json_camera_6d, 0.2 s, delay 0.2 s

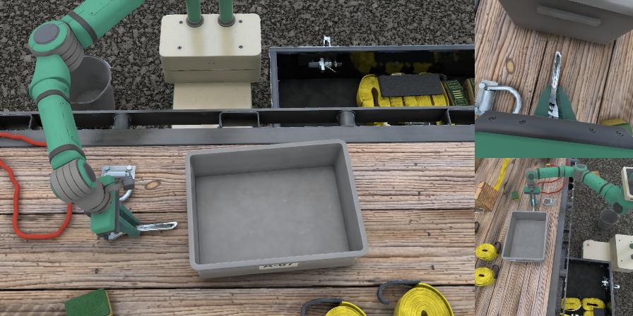R -257 172 1297, 28 46 84, 11 86 -50, 17. Camera 1675, -1 -47 -88
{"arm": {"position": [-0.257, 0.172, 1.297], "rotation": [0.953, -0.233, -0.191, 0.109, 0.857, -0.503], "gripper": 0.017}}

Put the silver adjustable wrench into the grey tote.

{"arm": {"position": [-0.260, 0.152, 1.253], "rotation": [0.988, -0.141, -0.063, 0.070, 0.774, -0.629], "gripper": 0.000}}
